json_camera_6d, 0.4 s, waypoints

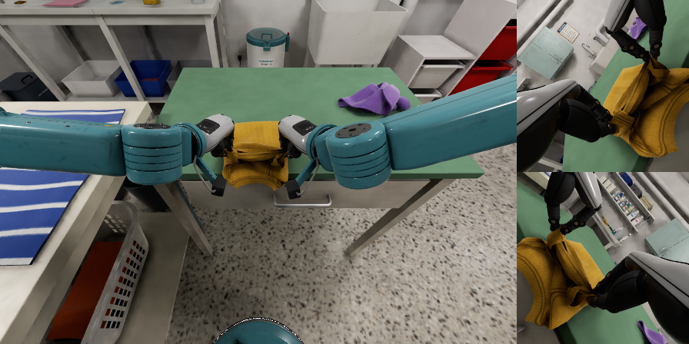R 69 -53 464, 0 28 96, -41 -88 26, 0, tips 16 36 125, 21 50 125, 9 52 128. L -79 -55 468, 0 29 96, -40 88 -26, 0, tips 16 -37 125, 22 -50 126, 8 -49 126. Base. Head 0 52. Camera 1220, 0 -62 -78
{"right": {"position": [0.069, -0.053, 0.464], "rotation": [-0.912, 0.393, -0.120, -0.411, -0.875, 0.255], "gripper": 0.000, "thumb": [0.016, 0.036, 0.125], "index": [0.021, 0.050, 0.125], "middle": [0.009, 0.052, 0.128]}, "left": {"position": [-0.079, -0.055, 0.468], "rotation": [0.915, 0.388, -0.113, -0.404, 0.876, -0.262], "gripper": 0.000, "thumb": [0.016, -0.037, 0.125], "index": [0.022, -0.050, 0.126], "middle": [0.008, -0.049, 0.126]}, "base": [0.000, 0.000, 0.000], "head": [0.000, 0.902]}

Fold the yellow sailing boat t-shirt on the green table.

{"right": {"position": [0.069, -0.035, 0.469], "rotation": [-0.911, 0.393, -0.121, -0.411, -0.875, 0.255], "gripper": 0.000, "thumb": [0.018, 0.070, 0.110], "index": [0.019, 0.029, 0.116], "middle": [0.005, 0.037, 0.120]}, "left": {"position": [-0.079, -0.040, 0.473], "rotation": [0.915, 0.388, -0.113, -0.405, 0.876, -0.261], "gripper": 0.000, "thumb": [0.019, -0.067, 0.111], "index": [0.018, -0.028, 0.115], "middle": [0.005, -0.039, 0.120]}, "base": [0.000, 0.000, 0.000], "head": [0.001, 0.902]}
